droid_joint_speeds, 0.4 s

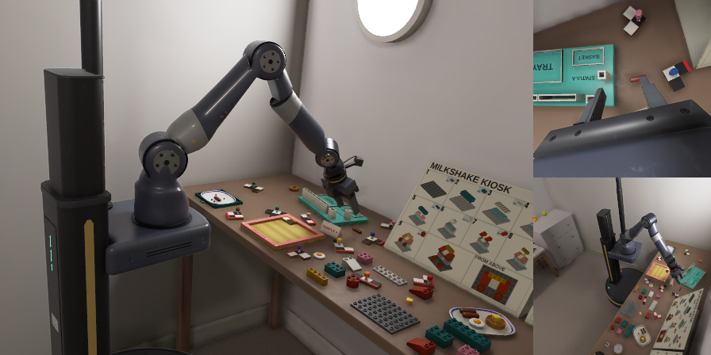R joints 20 50 85 -151 -16 -42, 631 -172 81, 54 -5 -84, -7 -100 1, 60. Torso joints 471. Base. Camera -535 -1084 609, 63 71 -30, 76 -64 8

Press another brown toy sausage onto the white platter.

[0.08, 0.19, -0.22, -0.02, 0.02, 0.09, 0.46, 0.000, 0.000, 0.000, 0.000]
